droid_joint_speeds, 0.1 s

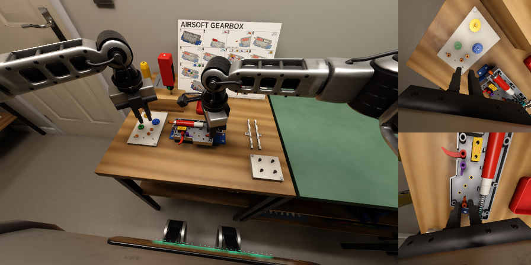R joints 86 14 -96 93 -94 83 -28, 415 0 61, 0 0 -100, 95 30 0, 18. L joints 81 53 -82 110 -95 92 -95, 420 220 102, 0 0 -100, 49 -87 0, 17. Torso joints 374. Base. Head 6 52. Camera 115 8 440, 61 6 -79, 11 -99 0

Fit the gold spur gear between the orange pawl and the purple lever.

[0.09, 0.02, 0.07, 0.04, 0.09, 0.09, 0.01, 0.78, -0.01, -0.03, -0.01, -0.15, -0.02, -0.02, -0.11, 0.85, 0.001, 0.000, 0.000, 0.00, 0.00, 0.00]
